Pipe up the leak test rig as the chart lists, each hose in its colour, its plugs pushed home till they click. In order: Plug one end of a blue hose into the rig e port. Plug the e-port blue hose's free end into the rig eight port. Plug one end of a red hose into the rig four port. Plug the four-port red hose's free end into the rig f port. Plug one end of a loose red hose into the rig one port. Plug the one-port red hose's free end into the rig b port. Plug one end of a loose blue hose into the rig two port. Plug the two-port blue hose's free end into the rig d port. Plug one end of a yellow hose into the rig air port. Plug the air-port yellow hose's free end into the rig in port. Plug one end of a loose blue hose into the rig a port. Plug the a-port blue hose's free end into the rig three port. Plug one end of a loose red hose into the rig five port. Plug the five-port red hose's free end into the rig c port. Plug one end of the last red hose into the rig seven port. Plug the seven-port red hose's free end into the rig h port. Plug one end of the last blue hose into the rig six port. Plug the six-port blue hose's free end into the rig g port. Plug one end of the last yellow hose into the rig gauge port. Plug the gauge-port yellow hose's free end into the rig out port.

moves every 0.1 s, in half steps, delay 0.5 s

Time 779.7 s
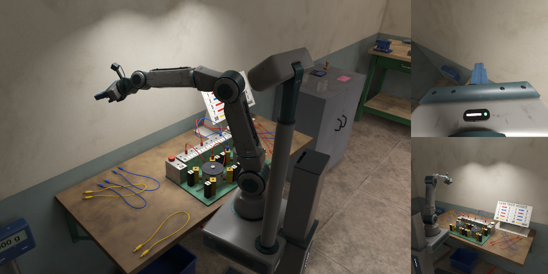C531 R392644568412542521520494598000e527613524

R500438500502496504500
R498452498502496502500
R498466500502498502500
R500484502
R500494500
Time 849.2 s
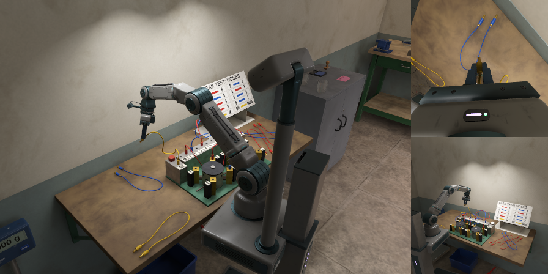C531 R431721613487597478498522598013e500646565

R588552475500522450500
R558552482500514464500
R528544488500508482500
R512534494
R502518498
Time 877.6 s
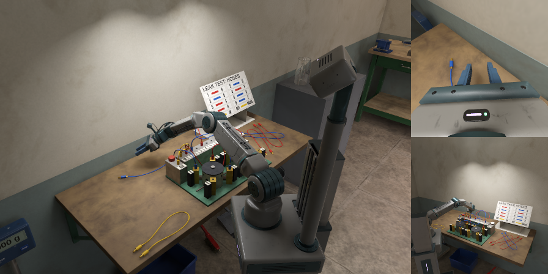C531 R413756629417555490492505600036e517681580

hold
hold
R500470500500500500540
R500446500500500500540
R500450500500500500539
R500482498500500500500
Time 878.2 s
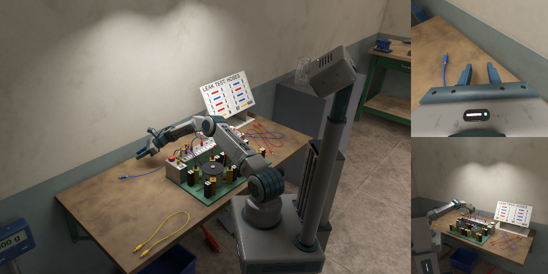C531 R413761630417555491490500599036e517685581

hold
hold
hold
hold
hold
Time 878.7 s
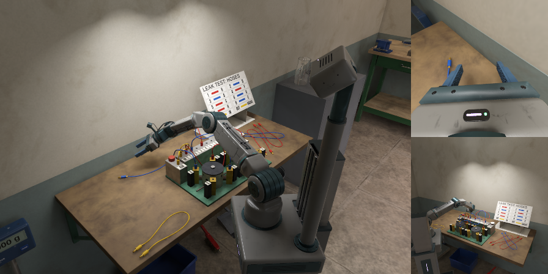C531 R413753630417555491490500599080e517679580

R500492496500500500460
R498484490500498498460
R492482472502498492474
R484490450502496486500
R473502424504494480500
R469516408504492476500
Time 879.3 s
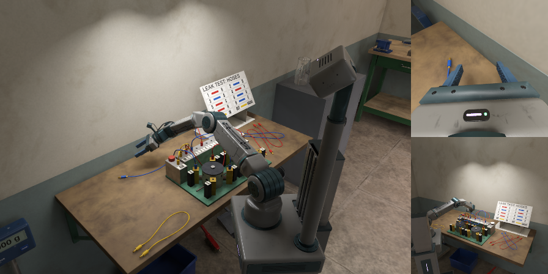C531 R412753630417554491490500599080e517679580

R469524402504492474500e450466444
R471526406504492474500e450476444
R477530426504494478500
R482534444502496484500
R490532470502498490500
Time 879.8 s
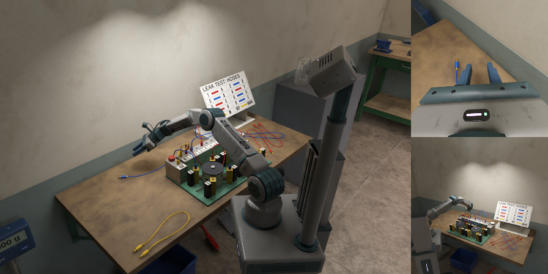C531 R409751621422561490487500599036e513672575

R496524488
R500512498
hold
R500500500
hold
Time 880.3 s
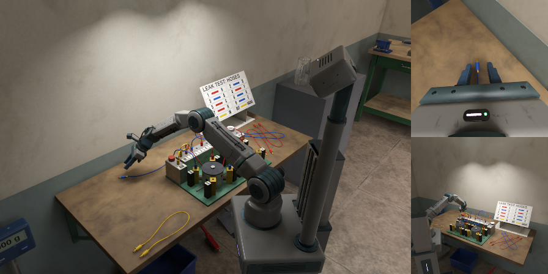C531 R403758600435575488481500598036e501667562

hold
R496512500500498498492
R492526500500498496500
R490538498500498494500
R490538498
R494534498500500498500
R498530500
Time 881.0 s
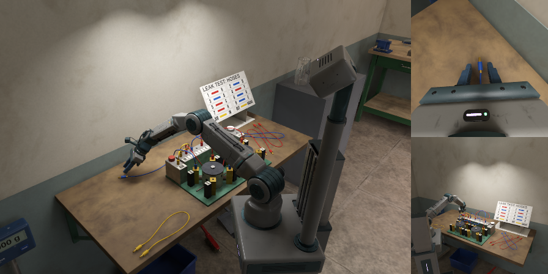C531 R402761598437577488481500598036e500669561

R500520500
R500510500
R500504500
hold
hold
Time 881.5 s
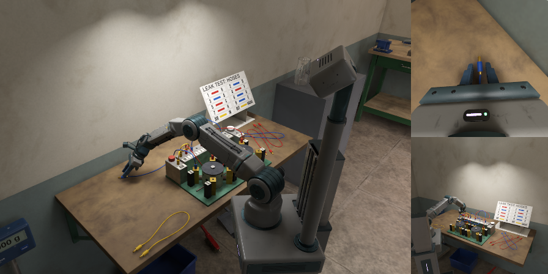C531 R400769598440579487480501598028e496676561

R500500500500500500472
hold
hold
hold
hold
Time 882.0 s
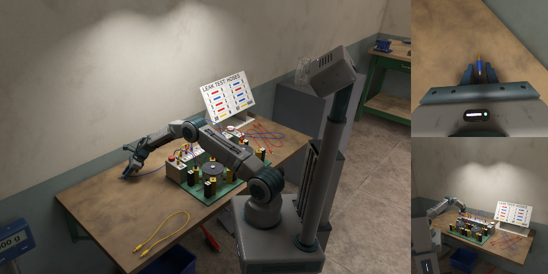C531 R400772598440579487480501598028e495678561

hold
R500486500
R502468500498504500500
R506436502492514500500
R514410504482526502500
R522386506470542506500e542410494
R528376510462554510500
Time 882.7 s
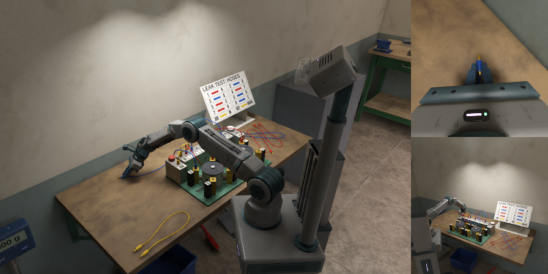C531 R400772598440579487480501598012e495678561

R530368512456560512500
R532368512454560514500
R532370512454558516500
R532370512454558518500
R530370512454556520500
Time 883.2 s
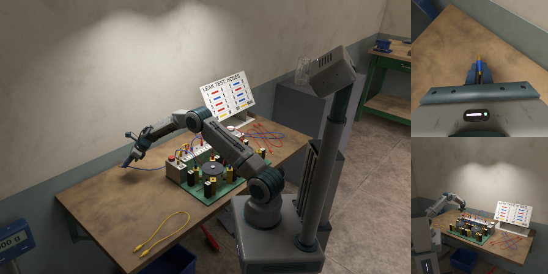C531 R403752599435575490502515599012e500665559

R534372514452556522500e564430466
R546386516450556522500e566438468
R560406522448556522500
R582438529444558518500
R604468535438562516500
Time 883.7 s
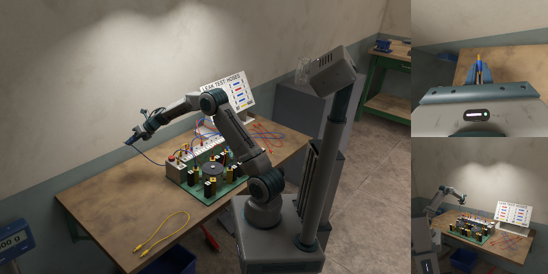C531 R411719602422562500543554573012e514641553

R620488541436564518500
R626496541438566520500
R628500541438566520500
R628500543440568522500
R628500543442568526500
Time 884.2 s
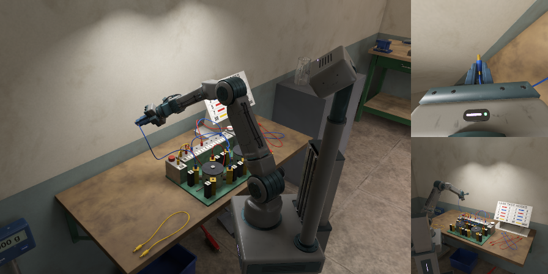C531 R426696608415551516553584515012e530626544

R626506543444568530500
R616524537444568532500
R604546533442566530500
R584576527438564530500
R570600524438562528500
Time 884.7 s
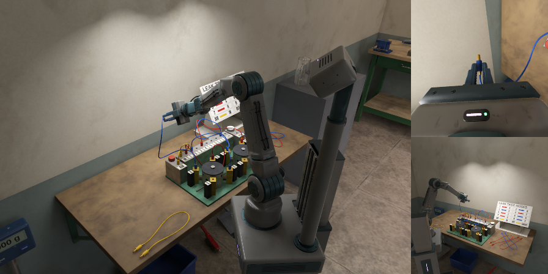C531 R458695618421549538523580444012e544617536

R558616520440558528500e494524558
R554616516446554524500
R542604510458544518500
R526586506472530512500
R512560504486514506500
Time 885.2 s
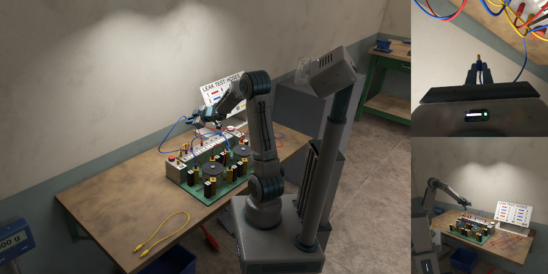C531 R485706627435553554463540416012e550615534

R504540502496504502500
R498518500
hold
R498500500
hold
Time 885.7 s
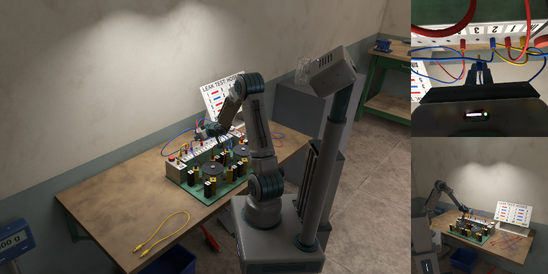C531 R495732630446563556429501430012e548622548

hold
hold
hold
R500502500502500502500
R498504500504500504500
R498506500504500506500
